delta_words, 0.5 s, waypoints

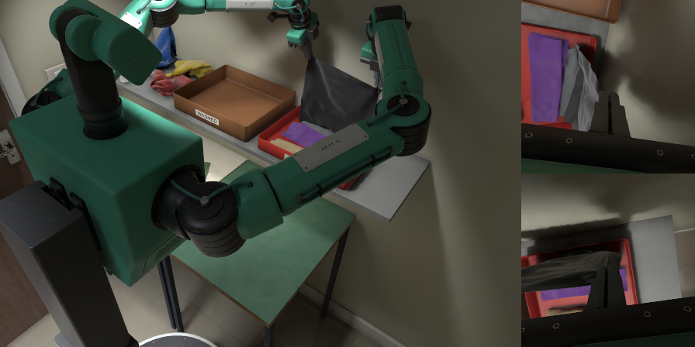R 369 547 1053, 19 95 26, 80 1 -60, 2. L 171 535 1205, 31 91 27, 52 -40 75, 2. Base. Camera 1960, 2 66 75, 100 -3 0

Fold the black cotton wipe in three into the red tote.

R left 20 down 32 near 28 tipnear 3 tipleft 3 close 2 L left 21 down 32 near 28 tipnear 5 cw 1 tipleft 4 close 2 B500500500
